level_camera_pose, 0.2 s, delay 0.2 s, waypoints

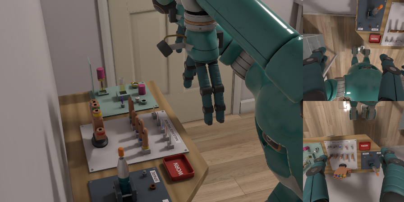R 73 414 962, 0 100 0, 25 0 -97, 126, tips 0 -75 146, 12 74 147, -12 74 147. L 77 387 697, 0 100 0, -26 0 97, 126, tips 0 75 145, 12 -74 147, -12 -74 147. Base. Camera 1484, -3 49 87, 100 5 0
R518604491500600500525500403126t500500500i500500500m500500500 L519597424500600500474500597126t500500500i500500500m500500500 B500500500

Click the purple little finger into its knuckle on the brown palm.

R519602491t500503500i500497500m500497500 B501500500
